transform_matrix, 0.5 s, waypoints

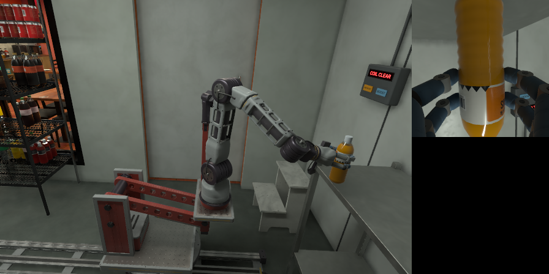R 801 -195 985, 92 30 -26, -31 95 0, 51, tips 19 -33 146, 18 35 146, -18 36 146, -18 -31 146. Base. Camera 259 -1010 1398, -1 92 -39, 100 3 3
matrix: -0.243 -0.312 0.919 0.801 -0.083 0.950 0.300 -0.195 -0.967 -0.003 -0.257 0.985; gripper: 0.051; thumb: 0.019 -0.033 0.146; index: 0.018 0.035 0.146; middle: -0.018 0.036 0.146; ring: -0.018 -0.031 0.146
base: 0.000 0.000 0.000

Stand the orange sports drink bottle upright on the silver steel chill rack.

matrix: -0.243 -0.271 0.931 0.912 -0.072 0.963 0.261 -0.174 -0.967 -0.004 -0.253 0.985; gripper: 0.037; thumb: 0.018 -0.010 0.139; index: 0.018 -0.002 0.133; middle: -0.018 -0.002 0.133; ring: -0.018 0.003 0.133
